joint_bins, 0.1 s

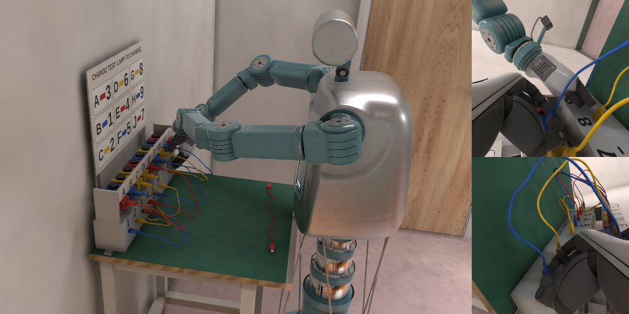R joints 96 37 -132 71 -3 23 41, 607 -221 51, 55 2 -84, -8 100 -3, 3, tips 19 34 106, 18 59 108, 6 46 62. L joints 84 -8 -91 51 74 -33 -39, 604 -168 146, 56 -4 -83, 2 100 -3, 3, tips 20 -34 106, 18 -59 107, 6 -45 63. Torso joints 318. Base. Camera 155 1277 847, 13 -89 -43, -98 -17 5

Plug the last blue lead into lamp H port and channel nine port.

129 129 128 130 128 127 128 0 128 128 128 128 128 128 128 128 128 128 129 127 131 126 128 131 0 129 134 131 127 122 132 128 128 128 128 128 128 128
